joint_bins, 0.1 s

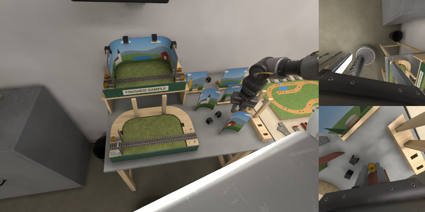R joints 80 69 -120 79 -50 3 -38, 411 -608 91, 0 0 -100, -64 -77 0, 24. L joints 164 59 -135 135 -84 39 -151, 330 401 498, 0 -1 -100, 82 -57 0, 110. Torso joints 928. Base. Head -23 52. Camera 119 -29 767, 57 -24 -79, -39 -92 0

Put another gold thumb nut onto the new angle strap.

129 129 129 130 126 127 128 1 128 128 128 128 128 128 128 255 128 128 128 128 128 128
